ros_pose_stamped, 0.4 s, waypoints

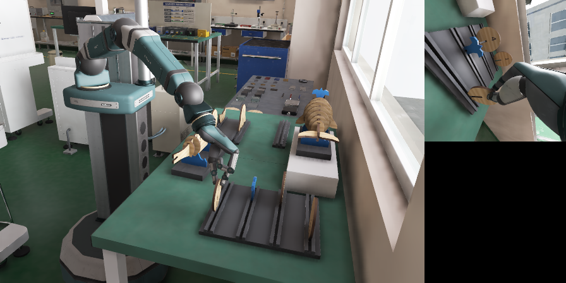R 536 635 111, 50 -2 -86, 4 100 0, 0, tips 15 39 125, 16 55 126, 7 44 68. Base. Camera 1270 774 541, -90 -20 -40, -23 97 3
pose: {position: {x: 0.5359, y: 0.6348, z: 0.1112}, orientation: {x: 0.021, y: 0.965, z: -0.004, w: 0.260}}
gripper: {position: 0.0000}
thumb: {thumb_x: 0.0149, thumb_y: 0.0389, thumb_z: 0.1247}
index: {index_x: 0.0160, index_y: 0.0550, index_z: 0.1263}
middle: {middle_x: 0.0067, middle_y: 0.0438, middle_z: 0.0679}
base: {forward: 0.0000, left: 0.0000, turn_left: 0.000}

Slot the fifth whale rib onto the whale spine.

pose: {position: {x: 0.5282, y: 0.6353, z: 0.1989}, orientation: {x: 0.016, y: 0.965, z: -0.002, w: 0.261}}
thumb: {thumb_x: 0.0160, thumb_y: 0.0485, thumb_z: 0.1218}
index: {index_x: 0.0173, index_y: 0.0454, index_z: 0.1231}
middle: {middle_x: 0.0067, middle_y: 0.0438, middle_z: 0.0649}
